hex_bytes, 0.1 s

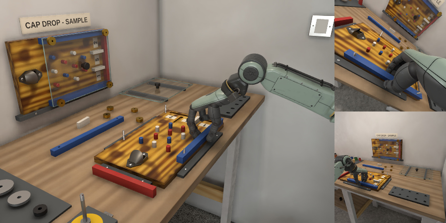R 115 416 800, -2 100 -1, -84 -2 55, 24, tips 19 34 149, 31 76 150, 8 78 149, -14 51 68. Base. Camera 455, 0 39 92, 100 0 0

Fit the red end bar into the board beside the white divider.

81D8067758018007E4C2C8008008008008178018008008008007FA824800800800
